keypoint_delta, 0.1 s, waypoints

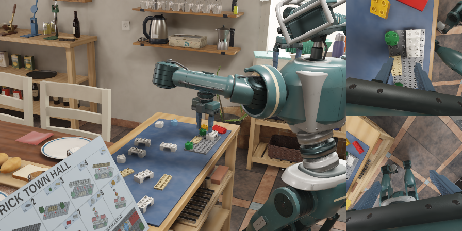R 492 404 1759, 0 100 0, 89 0 46, 110. L 145 653 1631, 1 100 0, 76 -1 -65, 48. Base. Camera 722, 1 35 94, 100 -2 0

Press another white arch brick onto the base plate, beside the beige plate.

R500500500 L440500460474500481526500519 B499500500
